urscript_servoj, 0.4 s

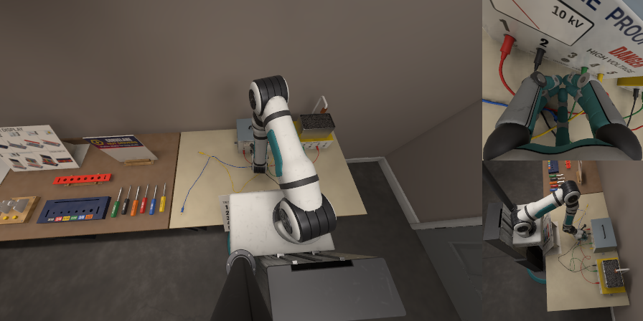R joints -13 64 128 22 -53 115, 506 27 862, 65 -15 -74, -45 -87 -21, 11, tips 0 -14 146, 13 -4 147, 8 11 147, -8 11 147, -13 -4 146. Torso joints 866. Base. Camera 6 183 1792, 45 -3 -89, -7 -100 0
servoj([-0.2267, 1.1146, 2.2347, 0.3810, -0.9233, 2.0118])
rq_move(237)
set_thumb([0.000, -0.014, 0.146])
set_index([0.013, -0.004, 0.147])
set_middle([0.008, 0.011, 0.147])
set_ring([-0.008, 0.011, 0.147])
set_little([-0.013, -0.004, 0.146])
set_torso([0.866])
set_base([0.000, 0.000, 0.0000])

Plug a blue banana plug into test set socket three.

servoj([-0.4239, 1.0508, 2.1939, 0.9719, -0.7774, 2.0223])
rq_move(214)
set_thumb([0.000, -0.021, 0.147])
set_index([0.020, -0.007, 0.146])
set_middle([0.012, 0.016, 0.146])
set_ring([-0.012, 0.017, 0.146])
set_little([-0.019, -0.006, 0.146])
set_base([0.000, 0.000, -0.0001])
